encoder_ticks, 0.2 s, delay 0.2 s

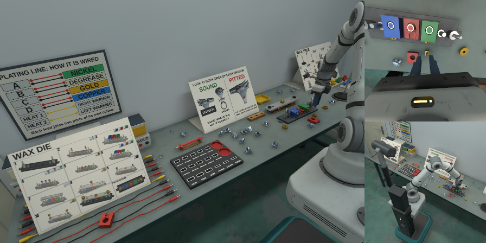R joints 53 31 106 0 42 -58, 374 -413 87, 0 -1 -100, 9 -100 1, 20. Torso joints 466. Base. Camera -67 761 670, 72 -44 -53, -57 -82 -9
2647,2405,3258,2045,2523,1391,20,466,0,0,2048

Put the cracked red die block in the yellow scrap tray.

2590,2409,3239,2050,2539,898,62,466,0,0,2048
